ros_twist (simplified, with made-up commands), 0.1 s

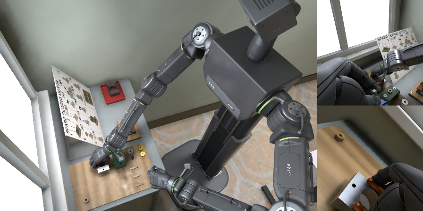R 605 -155 50, 0 1 -100, 99 -14 0, 51, tips 12 7 105, 18 71 106, 4 71 106, -10 71 102, -23 74 92. L 445 66 292, -25 -57 -78, -86 51 -10, 1, tips 13 -31 105, 21 -45 106, 5 -45 106, -9 -36 47, -18 -35 43. Base. Camera 661 303 1220, -34 -44 -83, -85 52 8

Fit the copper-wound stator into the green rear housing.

right_twist: {linear: {x: -0.003, y: 0.001, z: 0.062}, angular: {x: 0.00, y: 0.00, z: 0.00}}
right_gripper: {position: 0.036}
right_thumb: {thumb_x: 0.019, thumb_y: 0.116, thumb_z: -0.060}
right_index: {index_x: 0.001, index_y: -0.062, index_z: -0.020}
right_middle: {middle_x: 0.000, middle_y: -0.031, middle_z: -0.010}
right_ring: {ring_x: 0.000, ring_y: -0.011, ring_z: -0.010}
right_little: {little_x: 0.000, little_y: 0.000, little_z: 0.000}
left_twist: {linear: {x: -0.003, y: 0.002, z: 0.001}, angular: {x: 0.00, y: 0.00, z: 0.00}}
left_gripper: {position: 0.000}
left_thumb: {thumb_x: 0.000, thumb_y: 0.000, thumb_z: 0.000}
left_index: {index_x: 0.000, index_y: 0.000, index_z: 0.000}
left_middle: {middle_x: 0.000, middle_y: 0.000, middle_z: 0.000}
left_ring: {ring_x: 0.000, ring_y: 0.000, ring_z: 0.000}
left_little: {little_x: 0.000, little_y: 0.000, little_z: 0.000}
cmd_vel: {linear: {x: 0.000, y: 0.000}, angular: {z: 0.00}}
